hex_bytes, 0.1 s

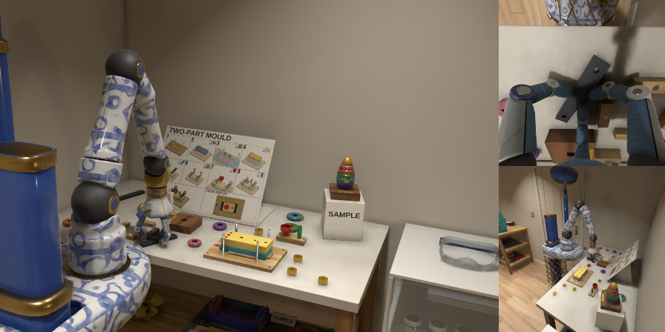R -251 708 1503, 1 100 -1, -62 1 78, 25, tips 0 -24 132, 16 11 131, -16 11 131. Base. Camera 708, 1 29 96, 100 -4 0

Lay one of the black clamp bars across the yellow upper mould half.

7CE7C477A7EE7C77CFEC4800800800800800800800800800800800800
